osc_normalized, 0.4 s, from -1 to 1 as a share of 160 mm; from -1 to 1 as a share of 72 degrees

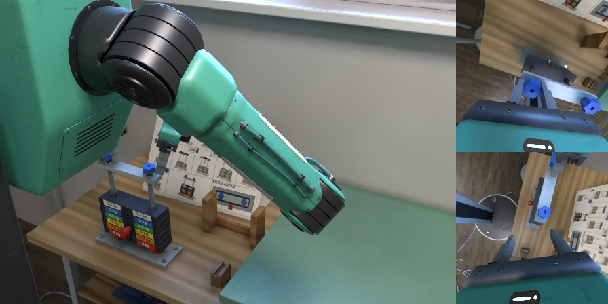R 374 -19 340, 0 35 -94, 92 38 13, 75. L 398 185 278, 0 0 -100, 16 -99 0, 34. Base. Camera -443 -647 920, 77 42 -48, 48 -88 -1

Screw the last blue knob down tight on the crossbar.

[0.000, 0.002, 0.000, 0.000, 0.000, 0.000, -0.36, 0.001, -0.001, -0.002, 0.000, 0.001, -0.663, 0.55, 0.000, 0.000, 0.000]
